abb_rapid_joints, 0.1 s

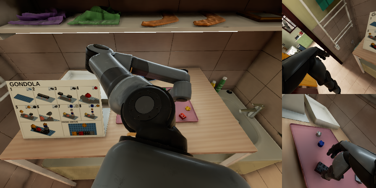R joints 80 50 131 129 -48 -97 -129, 92 -518 64, 0 -1 -100, 78 -62 1, 55, tips 17 11 124, 27 82 125, 6 82 125, -13 41 66. L joints 73 58 -46 123 64 -98 72, 551 87 348, 0 0 -100, -100 0 0, 96, tips 17 13 122, 29 -106 123, 6 -107 125, -18 -107 121. Torso joints 677. Base. Head -75 45. Camera 71 -79 595, 19 -69 -70, -96 -27 0
T_ROB_R: MoveAbsJ [79.5,50.4,130.6,128.7,-47.9,-96.6,-129.2], vmax, fine, tool0;
T_ROB_R: g_MoveTo 55.3;
T_ROB_R: Set_thumb [16.7,10.6,123.6];
T_ROB_R: Set_index [26.8,82.3,125.1];
T_ROB_R: Set_middle [5.6,82.5,124.6];
T_ROB_R: Set_ring [-13.2,40.7,66.2];
T_ROB_L: MoveAbsJ [73.4,58.3,-46.0,122.7,63.9,-98.2,72.0], vmax, fine, tool0;
T_ROB_L: g_MoveTo 96.0;
T_ROB_L: Set_thumb [16.9,12.7,122.0];
T_ROB_L: Set_index [29.1,-106.0,123.5];
T_ROB_L: Set_middle [5.6,-106.9,124.6];
T_ROB_L: Set_ring [-18.0,-107.0,121.0];
Set_torso [676.6];
Set_base [0.0,0.0,0.0];
Set_head [-74.6,44.6];

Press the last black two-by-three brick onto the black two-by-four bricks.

T_ROB_R: MoveAbsJ [77.6,51.2,133.2,129.3,-47.4,-97.9,-132.0], vmax, fine, tool0;
T_ROB_R: g_MoveTo 55.7;
T_ROB_R: Set_thumb [16.8,10.0,123.5];
T_ROB_R: Set_index [26.7,82.5,125.1];
T_ROB_R: Set_middle [5.6,82.5,124.5];
T_ROB_R: Set_ring [-13.2,40.7,66.3];
